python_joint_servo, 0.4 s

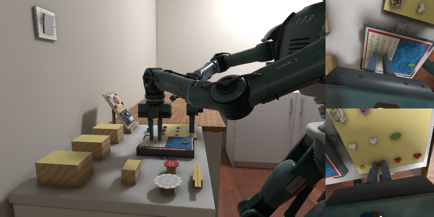R joints 75 47 -96 110 -106 77 -114, 407 -186 24, 0 0 -100, -2 -100 0, 13. L joints 60 -3 -55 57 45 -100 -44, 537 -12 46, 0 0 -100, -100 2 0, 18. Torso joints 367. Base. Camera 426 710 291, 11 -97 -19, -99 -12 0
right.servo_j([1.311, 0.826, -1.681, 1.924, -1.849, 1.351, -1.987])
right.gripper.move(0.013)
left.servo_j([1.048, -0.056, -0.960, 0.997, 0.784, -1.741, -0.772])
left.gripper.move(0.018)
torso.move(0.367)
base.move(0.000, 0.000, 0.000)

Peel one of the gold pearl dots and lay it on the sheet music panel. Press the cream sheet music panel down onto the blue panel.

right.servo_j([1.307, 0.825, -1.683, 1.919, -1.850, 1.348, -1.989])
right.gripper.move(0.009)
left.servo_j([1.040, -0.060, -0.965, 0.981, 0.779, -1.723, -0.779])
